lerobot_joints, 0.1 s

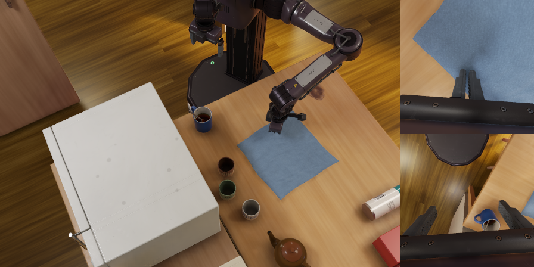R joints 151 4 -109 117 -45 48 -148, 302 59 983, 0 0 -100, 0 100 0, 110. L joints 97 84 -114 110 -78 1 42, 342 402 735, -13 -7 -99, 95 28 -14, 5. Torso joints 602. Camera 1174 689 2353, -36 -29 -89, -54 84 -6
{"right_j1.pos": 151.3, "right_j2.pos": 4.4, "right_j3.pos": -109.0, "right_j4.pos": 116.6, "right_j5.pos": -45.1, "right_j6.pos": 47.7, "right_j7.pos": -148.3, "right_grip.pos": 100, "left_j1.pos": 96.9, "left_j2.pos": 83.6, "left_j3.pos": -114.2, "left_j4.pos": 109.7, "left_j5.pos": -78.3, "left_j6.pos": 1.4, "left_j7.pos": 41.7, "left_grip.pos": 5, "t1.pos": 602.3}

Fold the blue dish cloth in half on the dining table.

{"right_j1.pos": 151.3, "right_j2.pos": 4.3, "right_j3.pos": -109.1, "right_j4.pos": 116.6, "right_j5.pos": -45.1, "right_j6.pos": 47.8, "right_j7.pos": -148.3, "right_grip.pos": 100, "left_j1.pos": 95.6, "left_j2.pos": 85.1, "left_j3.pos": -114.1, "left_j4.pos": 116.0, "left_j5.pos": -77.7, "left_j6.pos": -0.3, "left_j7.pos": 46.4, "left_grip.pos": 7, "t1.pos": 602.1}
